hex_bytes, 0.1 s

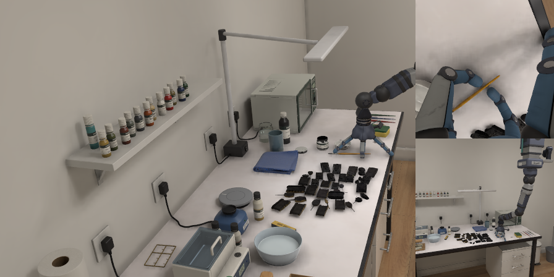R 546 984 1906, -3 100 1, -32 0 -95, 16, tips 0 -16 131, 115 0 128, 1 16 131, -115 0 129. Base. Camera 1731, -5 40 92, 99 13 0

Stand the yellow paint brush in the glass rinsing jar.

800800800800800800E8280081D7E77D57FF82A8037D97E5827800832800800800
